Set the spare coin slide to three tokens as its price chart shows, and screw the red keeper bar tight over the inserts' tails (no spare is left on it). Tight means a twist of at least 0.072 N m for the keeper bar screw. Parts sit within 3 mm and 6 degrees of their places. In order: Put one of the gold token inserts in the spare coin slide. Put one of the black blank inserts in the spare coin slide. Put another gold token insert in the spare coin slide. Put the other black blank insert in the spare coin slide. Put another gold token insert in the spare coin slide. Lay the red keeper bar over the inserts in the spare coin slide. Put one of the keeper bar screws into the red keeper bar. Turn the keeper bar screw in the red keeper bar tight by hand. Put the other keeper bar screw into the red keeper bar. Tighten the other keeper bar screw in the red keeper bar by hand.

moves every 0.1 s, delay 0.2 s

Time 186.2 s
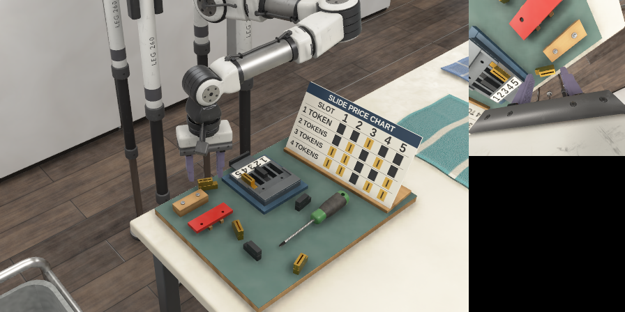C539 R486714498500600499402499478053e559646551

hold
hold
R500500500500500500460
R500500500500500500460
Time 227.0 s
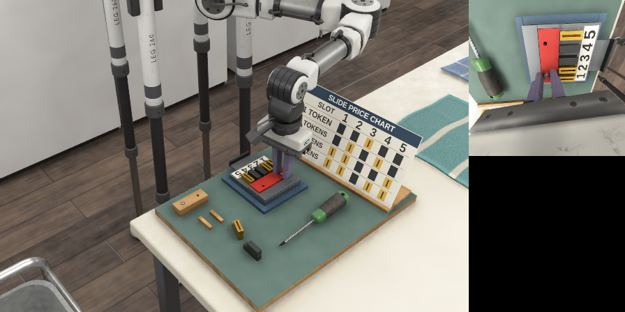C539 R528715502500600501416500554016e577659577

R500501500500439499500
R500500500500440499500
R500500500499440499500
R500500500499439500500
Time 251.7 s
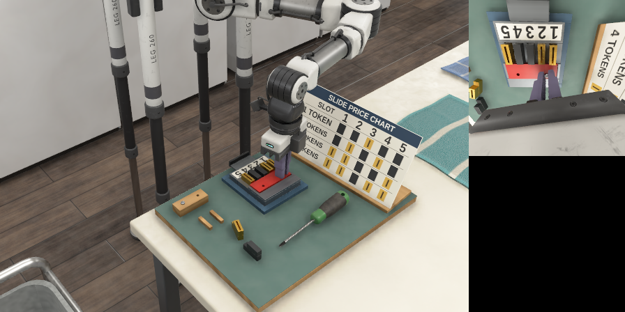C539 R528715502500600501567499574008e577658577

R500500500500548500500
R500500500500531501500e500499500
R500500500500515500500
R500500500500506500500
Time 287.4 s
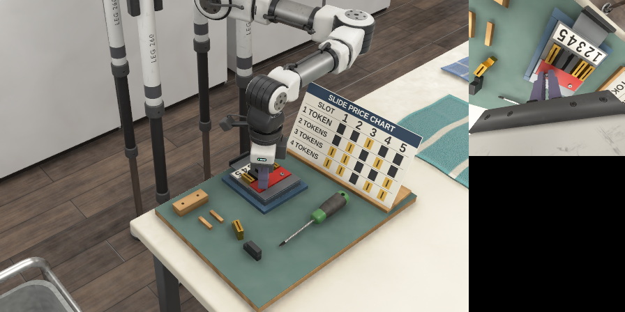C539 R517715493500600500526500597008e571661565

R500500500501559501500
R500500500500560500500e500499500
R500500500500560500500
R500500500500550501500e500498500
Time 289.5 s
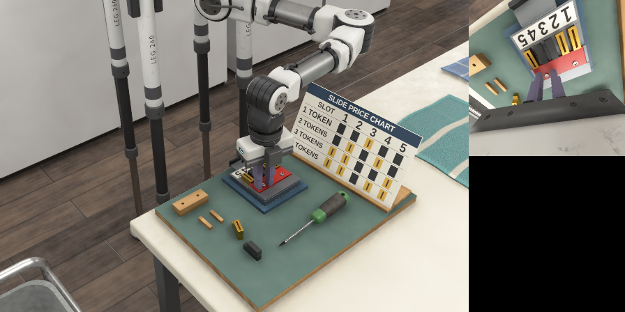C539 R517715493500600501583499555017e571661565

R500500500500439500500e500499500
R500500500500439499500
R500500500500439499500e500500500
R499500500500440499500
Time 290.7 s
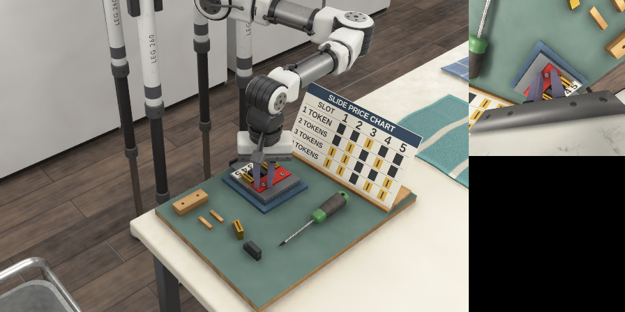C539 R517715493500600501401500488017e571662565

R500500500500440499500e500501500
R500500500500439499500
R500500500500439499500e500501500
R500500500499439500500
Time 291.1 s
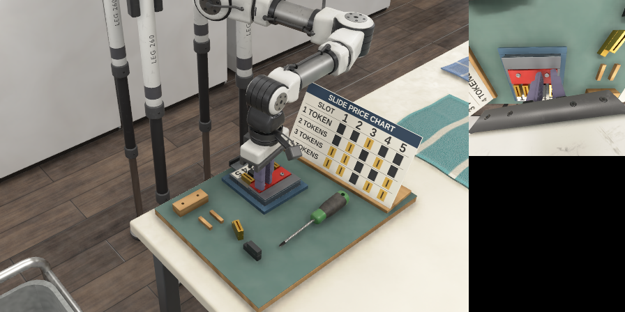C539 R517715493500600501447501415017e571663565

R500500500499443499484e500500500
R500500500500464500500
R500500500500487500500
hold
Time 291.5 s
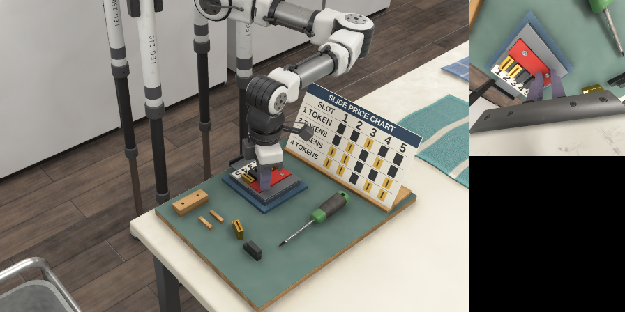C539 R517715493501600500527500404014e571664565

R500500500500504500500
R500500500500523500500
R500500500500544500500e500498500
R500500500500554501500
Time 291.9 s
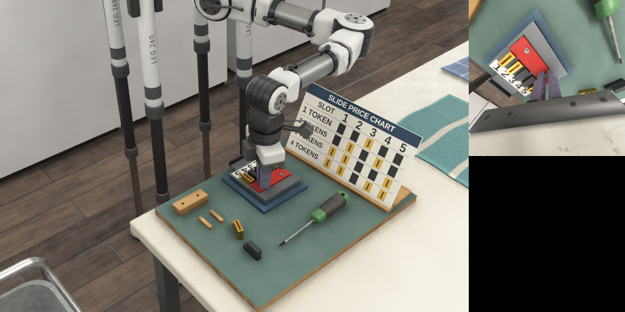C539 R517715493500600501526500403008e571664565

R500500500501556501500e501497501
R500500500501557500500
R500500500500557500500e501497501
R500500500500557500500
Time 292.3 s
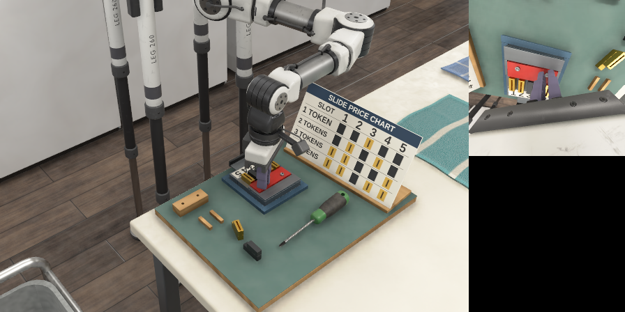C539 R517715493500600501450501413007e571663565

R500500500500557500500e500498500
R500500500500557501500
R500500500500557501500e500498500
R500500500500557500500
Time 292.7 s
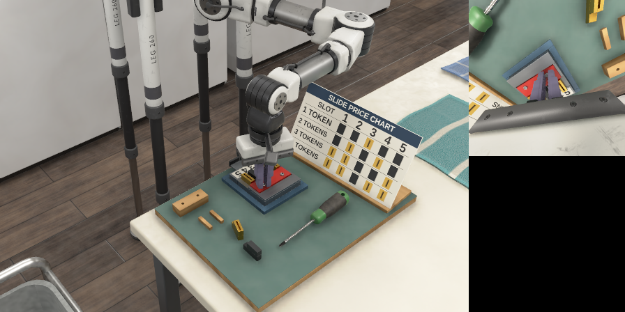C539 R517715493500600501402500479007e571662565

R500500500500556500500e500497500
R500500500500556500500
R500500500500557500500
R500500500500557501500e500500500
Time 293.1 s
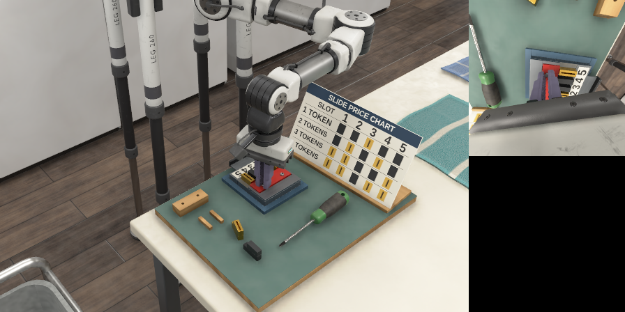C539 R517715493500600500418500558008e571662565

R500500500501557501500
R500500500501557500500e499497498
R500500500500557500500
R500500500500557501500e500498500
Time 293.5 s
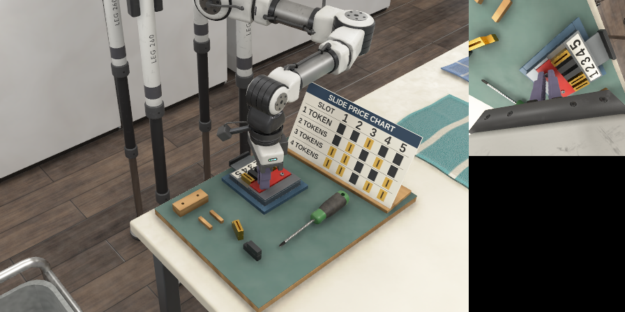C539 R517715493500600501488499599007e571662565

R500500500500557501500
R500500500500557500500
R500500500500557500500e500499500
R500500500500557501500
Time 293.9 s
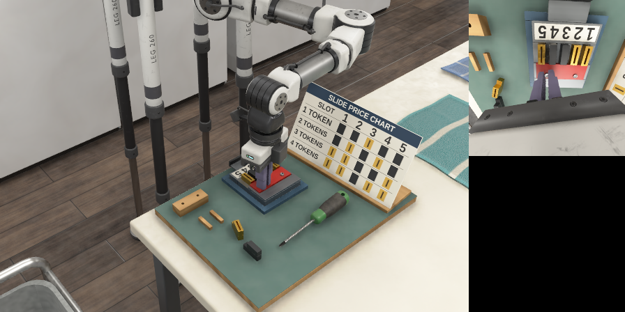C539 R517715493500600501565499576008e571661565

R500500500500554501500e500498500
R500500500500539500500
R500500500500523500500
R500500500500510500500
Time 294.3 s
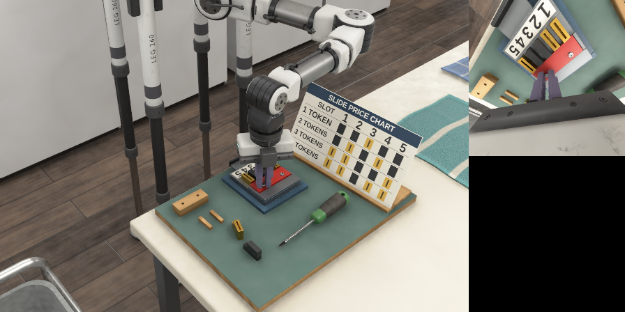C539 R517715493500600500600500507008e571661565

hold
hold
R500500500500500500511
hold
hold
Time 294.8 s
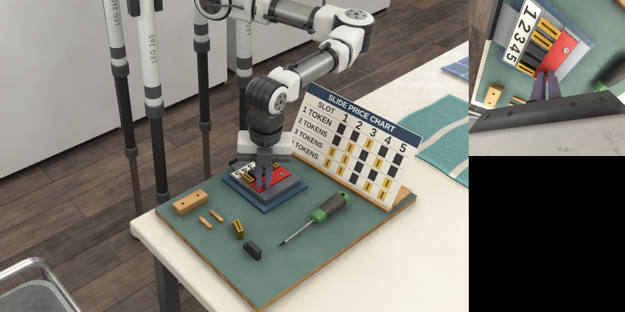C539 R517715493500600500600500494007e571661565

hold
R500498500
R500489500
R500478502499497500540
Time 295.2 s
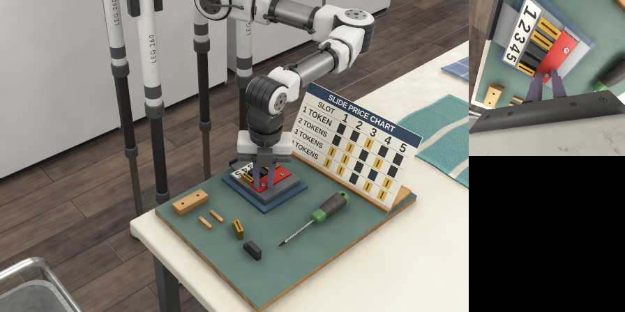C539 R517715493500600500600500494019e571661565

R498469508495486500540
R497464514490474499540e510481519
R496463519487466500533e512480525
R495465521485463502500e512482528
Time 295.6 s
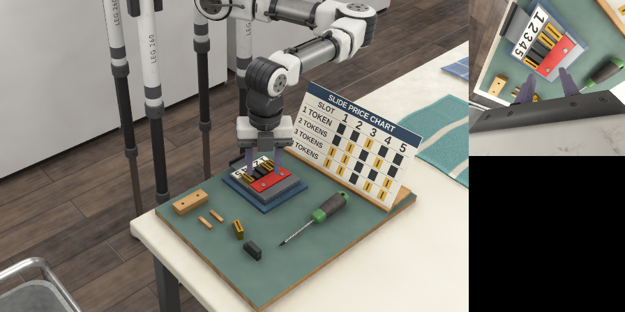C539 R517705495501600495600500508054e572658567

R495467520485464504500e510486526
R496469519486466506500e508488524
R497476515489474506500
R498484509492483504500
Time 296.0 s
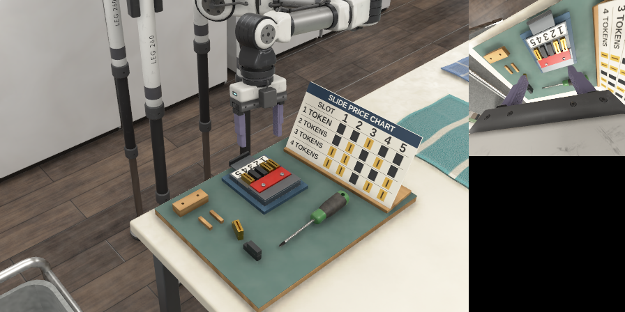C539 R515690504505597475583510556080e577650578

R499493504496492502500
hold
R500500500
R500500500501500500500
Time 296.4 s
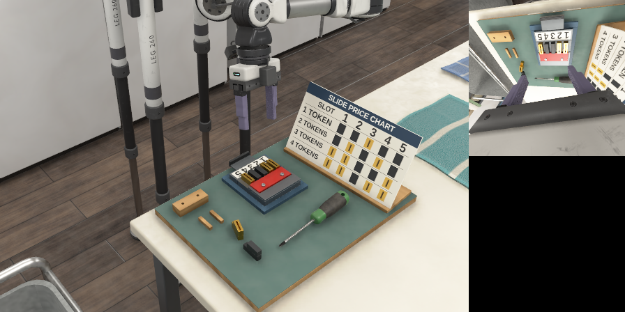C539 R514684507507594466568520571080e578648584

hold
hold
hold
hold
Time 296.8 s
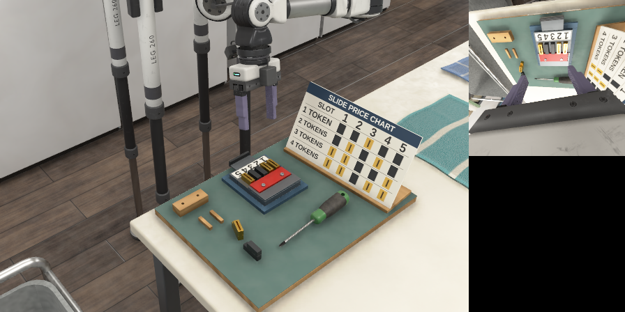C539 R514684507507594467568520571080e578647583

hold
hold
hold
hold
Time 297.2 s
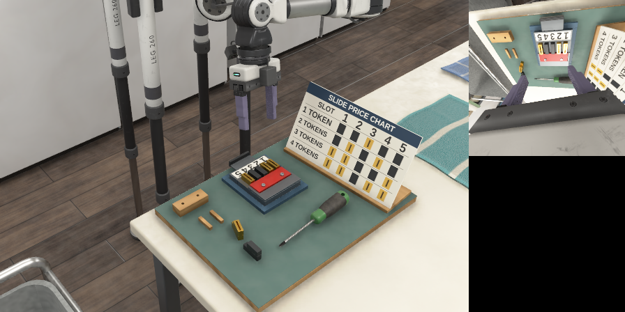C539 R514684507507594467568520571080e578647583

hold
hold
hold
hold
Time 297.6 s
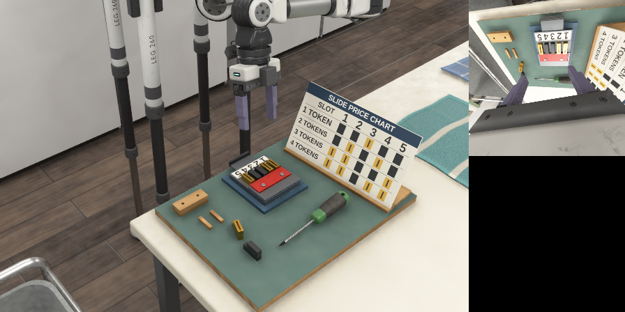C539 R514684507507594467568520571080e578647583

done
